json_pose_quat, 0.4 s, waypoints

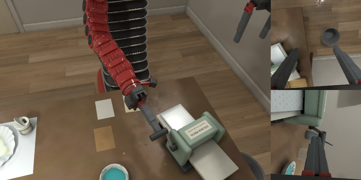R 814 -71 116, 95 26 -19, 18 5 98, 0. L 660 266 282, 0 0 -100, 0 100 0, 80. Camera 1107 -214 651, -64 16 -75, 24 97 1
{"right": {"position": [0.814, -0.071, 0.116], "rotation": [0.386, 0.466, 0.613, 0.507], "gripper": 0.000}, "left": {"position": [0.660, 0.266, 0.282], "rotation": [0.001, 0.000, -1.000, 0.000], "gripper": 0.080}}

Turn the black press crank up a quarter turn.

{"right": {"position": [0.848, -0.060, 0.137], "rotation": [0.389, 0.465, 0.611, 0.509]}, "left": {"position": [0.661, 0.266, 0.282]}}
